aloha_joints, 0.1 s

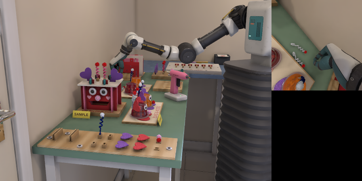R joints 47 23 61 11 -80 5, 602 -466 70, -15 -2 -99, 94 -31 -14, 0, tips 14 41 124, 18 52 126, 6 43 68, -10 41 61, -22 40 55. Torso joints 360. Base. Camera 1097 1087 434, -35 -90 -27, -93 36 0
[0.815, 0.408, 1.070, 0.184, -1.389, 0.087, 0.00, 0.014, 0.041, 0.124, 0.018, 0.052, 0.126, 0.006, 0.043, 0.068, -0.010, 0.041, 0.061, -0.022, 0.040, 0.055, 0.360, 0.000, 0.000, 0.000]

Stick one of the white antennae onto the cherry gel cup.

[0.821, 0.398, 1.064, 0.173, -1.388, 0.088, 0.00, 0.015, 0.045, 0.123, 0.018, 0.049, 0.125, 0.006, 0.043, 0.069, -0.010, 0.041, 0.062, -0.021, 0.040, 0.055, 0.360, -0.016, -0.019, 0.060]
